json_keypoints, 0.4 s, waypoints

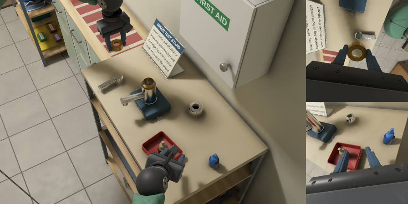R 777 -47 93, 49 65 -58, 79 -61 -1, 47. L 662 397 206, 0 0 -100, -95 -30 0, 48. Base. Camera 605 -571 1090, 12 60 -79, 98 -21 -1
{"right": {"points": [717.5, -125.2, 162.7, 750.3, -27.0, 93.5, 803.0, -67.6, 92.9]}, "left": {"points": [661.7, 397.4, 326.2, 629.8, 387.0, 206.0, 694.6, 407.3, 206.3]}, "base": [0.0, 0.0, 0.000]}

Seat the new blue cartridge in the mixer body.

{"right": {"points": [829.3, -179.8, 160.2, 861.7, -82.8, 89.1, 914.4, -123.5, 88.9]}, "left": {"points": [661.4, 397.8, 325.8, 634.2, 388.8, 205.7, 689.7, 406.1, 205.9]}, "base": [0.0, 0.0, -0.001]}
